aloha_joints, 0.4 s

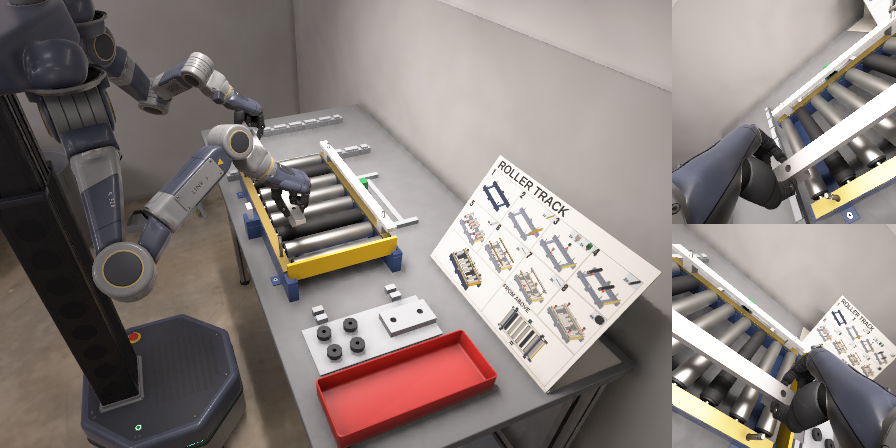R joints 79 50 -87 120 35 -78 31, 445 -257 178, 2 0 -100, 100 1 2, 9, tips 16 30 124, 16 63 125, 7 45 62, -10 43 56, -22 42 51. L joints 50 44 -84 121 18 -94 51, 439 134 179, 1 1 -100, -100 -1 -1, 9, tips 15 -30 124, 15 -62 125, 7 -45 63, -10 -42 56, -22 -42 51. Torso joints 639. Base. Camera 233 -1084 794, 28 74 -61, 93 -36 -1
[0.864, 0.774, -1.457, 2.112, 0.318, -1.649, 0.891, 0.10, 0.015, -0.030, 0.124, 0.015, -0.062, 0.125, 0.007, -0.045, 0.063, -0.010, -0.042, 0.056, -0.022, -0.042, 0.051, 1.382, 0.867, -1.516, 2.098, 0.610, -1.363, 0.536, 0.09, 0.016, 0.030, 0.124, 0.016, 0.063, 0.125, 0.007, 0.045, 0.062, -0.010, 0.043, 0.056, -0.022, 0.042, 0.051, 0.639, 0.000, 0.000, 0.000]

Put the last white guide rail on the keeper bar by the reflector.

[0.873, 0.703, -1.580, 2.213, 0.208, -1.720, 0.963, 0.00, 0.017, -0.051, 0.117, 0.019, -0.042, 0.118, 0.007, -0.045, 0.063, -0.011, -0.041, 0.057, -0.021, -0.041, 0.052, 1.645, 0.833, -1.642, 2.206, 0.634, -1.335, 0.434, 0.00, 0.019, 0.050, 0.117, 0.019, 0.043, 0.118, 0.007, 0.045, 0.063, -0.010, 0.043, 0.056, -0.022, 0.042, 0.051, 0.639, 0.000, 0.000, 0.000]
